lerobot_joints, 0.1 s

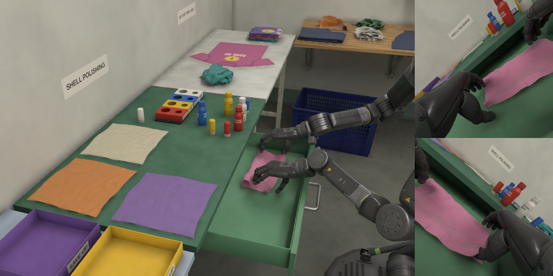R joints 18 28 -39 97 -12 -44 51, 530 -157 709, 38 3 -92, 92 9 38, 63, tips 15 9 124, 21 86 126, 4 86 126, -14 89 122, -28 92 108. L joints 19 16 -47 96 -23 -53 55, 506 50 709, 38 -3 -93, -92 9 -38, 65, tips 15 -7 125, 21 -86 126, 4 -88 126, -13 -88 122, -29 -88 110. Torso joints 270. Base. Camera 359 1196 1553, 27 -82 -50, -95 -30 -1
{"right_j1.pos": 17.9, "right_j2.pos": 27.8, "right_j3.pos": -39.5, "right_j4.pos": 96.6, "right_j5.pos": -11.6, "right_j6.pos": -43.6, "right_j7.pos": 51.1, "right_grip.pos": 65, "right_thumb_x.pos": 15.1, "right_thumb_y.pos": 8.6, "right_thumb_z.pos": 124.5, "right_index_x.pos": 21.1, "right_index_y.pos": 86.5, "right_index_z.pos": 126.0, "right_middle_x.pos": 3.7, "right_middle_y.pos": 86.3, "right_middle_z.pos": 125.7, "right_ring_x.pos": -13.8, "right_ring_y.pos": 88.5, "right_ring_z.pos": 122.1, "right_little_x.pos": -27.9, "right_little_y.pos": 92.2, "right_little_z.pos": 108.2, "left_j1.pos": 18.9, "left_j2.pos": 15.6, "left_j3.pos": -46.9, "left_j4.pos": 95.6, "left_j5.pos": -23.3, "left_j6.pos": -53.0, "left_j7.pos": 54.9, "left_grip.pos": 68, "left_thumb_x.pos": 15.2, "left_thumb_y.pos": -6.6, "left_thumb_z.pos": 124.7, "left_index_x.pos": 20.9, "left_index_y.pos": -86.2, "left_index_z.pos": 125.9, "left_middle_x.pos": 4.2, "left_middle_y.pos": -87.5, "left_middle_z.pos": 126.0, "left_ring_x.pos": -12.9, "left_ring_y.pos": -88.0, "left_ring_z.pos": 121.9, "left_little_x.pos": -29.2, "left_little_y.pos": -88.1, "left_little_z.pos": 109.7, "t1.pos": 269.6, "forward.pos": 0.0, "left.pos": 0.0, "turn_left.pos": 0.0}

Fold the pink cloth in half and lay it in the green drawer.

{"right_j1.pos": 17.2, "right_j2.pos": 27.9, "right_j3.pos": -39.4, "right_j4.pos": 97.1, "right_j5.pos": -12.1, "right_j6.pos": -43.7, "right_j7.pos": 51.2, "right_grip.pos": 77, "right_thumb_x.pos": 15.1, "right_thumb_y.pos": -0.4, "right_thumb_z.pos": 123.5, "right_index_x.pos": 20.9, "right_index_y.pos": 89.3, "right_index_z.pos": 125.1, "right_middle_x.pos": 3.7, "right_middle_y.pos": 89.7, "right_middle_z.pos": 125.6, "right_ring_x.pos": -12.9, "right_ring_y.pos": 89.5, "right_ring_z.pos": 122.2, "right_little_x.pos": -27.6, "right_little_y.pos": 92.1, "right_little_z.pos": 108.3, "left_j1.pos": 18.4, "left_j2.pos": 15.8, "left_j3.pos": -46.9, "left_j4.pos": 96.5, "left_j5.pos": -23.4, "left_j6.pos": -53.6, "left_j7.pos": 54.8, "left_grip.pos": 74, "left_thumb_x.pos": 15.0, "left_thumb_y.pos": -3.2, "left_thumb_z.pos": 124.4, "left_index_x.pos": 20.7, "left_index_y.pos": -89.0, "left_index_z.pos": 125.7, "left_middle_x.pos": 4.5, "left_middle_y.pos": -90.0, "left_middle_z.pos": 125.8, "left_ring_x.pos": -13.1, "left_ring_y.pos": -89.3, "left_ring_z.pos": 122.2, "left_little_x.pos": -27.3, "left_little_y.pos": -91.8, "left_little_z.pos": 108.3, "t1.pos": 269.4, "forward.pos": 0.0, "left.pos": -0.1, "turn_left.pos": 0.0}
